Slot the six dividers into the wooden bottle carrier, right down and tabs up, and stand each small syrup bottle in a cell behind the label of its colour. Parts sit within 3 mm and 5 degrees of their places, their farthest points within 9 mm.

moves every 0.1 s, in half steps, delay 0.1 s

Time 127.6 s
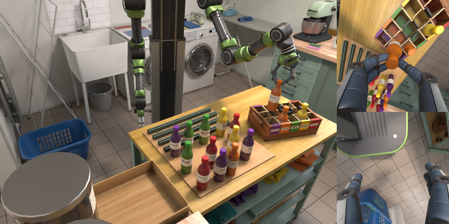C534 R459793633501600491516491402126t500425646i512574647m488574647e455663667 L648646530494600504582508444017t500517645i512483646m488484647e601640598

L532498511
hold
hold
hold
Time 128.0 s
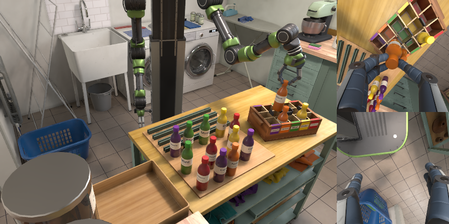C534 R459793633501600491516491402126t500425646i512574647m488574647e455663667 L655647532494600504585507448017t500517645i512483646m488484647e604639599

hold
hold
hold
hold
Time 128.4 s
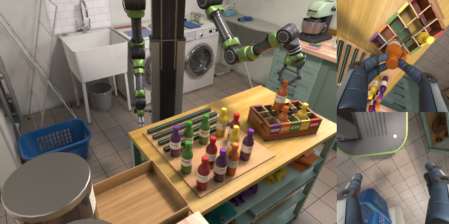C534 R459793633501600491516491402126t500425646i512574647m488574647e455663667 L655647532494600504585507448017t500517645i512483646m488484647e604639599

L495490503
hold
hold
L493492505500498498500
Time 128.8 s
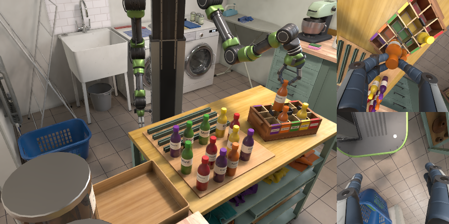C534 R459793633501600491516491402126t500425646i512574647m488574647e455663667 L655647532494600504585507448017t500517645i512483646m488484647e604639599

L491496504
L491506504
L493518503
L495528503
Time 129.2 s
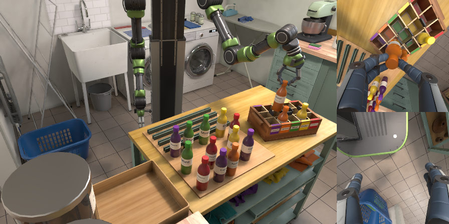C534 R459793633501600491516491402126t500425646i512574647m488574647e455663667 L654648532495600504586507449017t500517645i512483646m488484647e604640599

L497534503
L497544503
L497554503
L497574503
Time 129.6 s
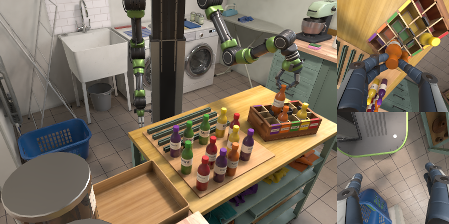C534 R459793633501600491516491402126t500425646i512574647m488574647e455663667 L654655532495600504586507449017t500517645i512483646m488484647e602642601

L497586503
L497586503
L497576503
L495556503
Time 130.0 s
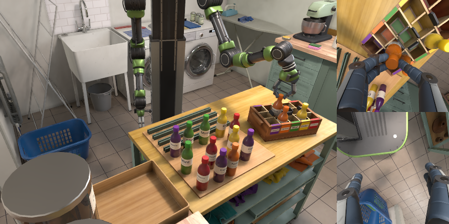C534 R459793633501600491516491402126t500425646i512574647m488574647e455663667 L654669532494600504586507449017t500517645i512483646m488484647e600647605

L495542503t500484493i500514494m500514494
L495524503t500494498i500505498m500505498
Lt500501500i500499500m500499500
Lt500502500i500498500m500498500
